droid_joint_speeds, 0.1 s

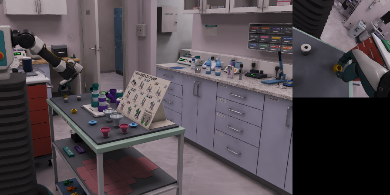R joints 12 45 81 81 -95 -89, 378 -420 48, 0 0 -100, 8 100 0, 19, tips 15 29 124, 24 64 125, 7 63 125, -10 40 61, -21 39 55. Torso joints 427. Base. Camera -1934 -232 613, 90 -34 -26, -35 -94 0

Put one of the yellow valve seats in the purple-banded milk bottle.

[0.06, 0.16, 0.15, 0.17, -0.02, 0.29, 0.96, 0.000, 0.000, 0.000, 0.000, 0.000, 0.000, 0.000, 0.000, 0.000, 0.000, 0.000, 0.000, 0.000, 0.000, 0.000, 0.000, 0.000, 0.000, 0.00]
